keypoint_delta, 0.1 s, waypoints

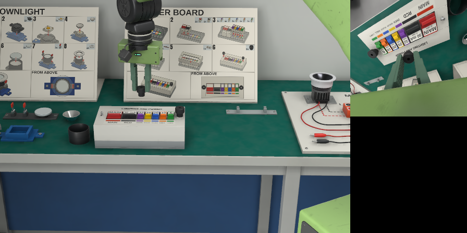R -92 621 1467, 0 100 0, -98 0 20, 24. Base. Camera 744, 0 43 90, 100 0 0

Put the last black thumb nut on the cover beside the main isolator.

R434502482488500517510500483 B500500500
